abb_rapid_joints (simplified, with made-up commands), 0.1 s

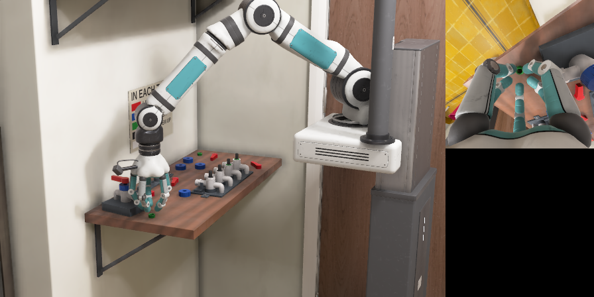R joints -40 48 88 -1 43 123, 516 385 39, 0 -1 -100, 13 -99 1, 30, tips 0 -23 146, 22 -7 147, 13 18 147, -14 18 147, -22 -7 147. Torso joints 705. Base. Camera -485 1873 666, 45 -86 -25, -89 -46 0
MoveAbsJ [-40.3,48.1,88.4,-0.7,43.5,123.3], v10, fine, tool0;
g_MoveTo 29.6;
Set_thumb [0.0,-23.0,146.1];
Set_index [21.6,-7.2,146.6];
Set_middle [13.4,18.2,146.6];
Set_ring [-13.6,18.3,146.9];
Set_little [-21.7,-7.0,146.8];
Set_torso [704.9];
Set_base [0.0,0.0,0.0];

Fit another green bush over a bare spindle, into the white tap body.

MoveAbsJ [-40.3,48.4,88.6,-0.6,42.9,123.2], v40, fine, tool0;
g_MoveTo 30.1;
Set_index [21.7,-7.4,146.7];
Set_middle [13.2,18.6,146.8];
Set_ring [-13.6,18.2,146.9];
Set_little [-21.8,-7.1,146.8];
Set_base [-0.1,0.1,0.0];
